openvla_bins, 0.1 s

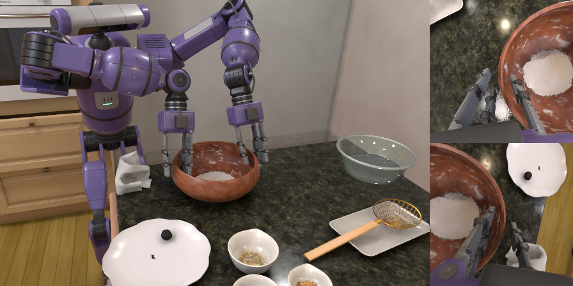R -110 74 952, 1 100 2, -93 1 -37, 40. L 118 42 1029, 20 98 9, -94 21 -27, 40. Camera 1493, 2 -90 -44

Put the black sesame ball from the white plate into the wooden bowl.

128 127 128 128 128 128 80 128 127 127 128 128 128 79
